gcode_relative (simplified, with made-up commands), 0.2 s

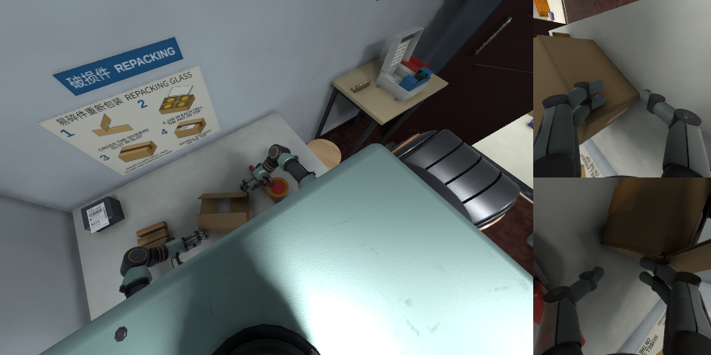R 419 -138 75, 1 69 -72, 0 72 69, 49, tips 0 -34 145, 12 32 147, -12 32 147. L 330 146 73, -1 -70 -72, 1 72 -70, 50, tips 0 34 145, 12 -33 146, -12 -32 146. Base. Camera 104 -34 861, 37 -24 -90, -54 -84 0

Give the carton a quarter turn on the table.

T1 G91 G1 X-17.4 Y-3.8 Z0.5 A0.0 B0.0 C0.0 S50.0
T2 G91 G1 X17.6 Y3.9 Z0.1 A0.0 B0.0 C0.0 S49.9
